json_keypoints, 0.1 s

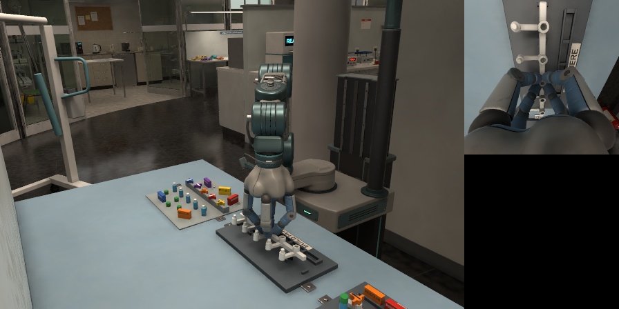R 482 301 62, 0 0 -100, -73 68 0, 8, tips 0 -11 156, 14 0 156, 0 15 157, -12 0 156. Base. Camera 928 916 502, -47 -82 -32, -86 51 -3
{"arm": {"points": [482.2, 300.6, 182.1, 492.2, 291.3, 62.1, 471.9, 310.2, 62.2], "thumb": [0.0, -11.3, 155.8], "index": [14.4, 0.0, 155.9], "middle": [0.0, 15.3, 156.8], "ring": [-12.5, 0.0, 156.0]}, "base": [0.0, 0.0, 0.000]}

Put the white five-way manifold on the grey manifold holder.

{"arm": {"points": [481.4, 298.6, 167.0, 488.7, 292.0, 47.0, 474.0, 305.6, 47.0], "thumb": [-1.0, 18.7, 133.8], "index": [-28.6, 1.0, 118.9], "middle": [-2.0, -30.6, 114.8], "ring": [28.5, 1.0, 120.0]}}
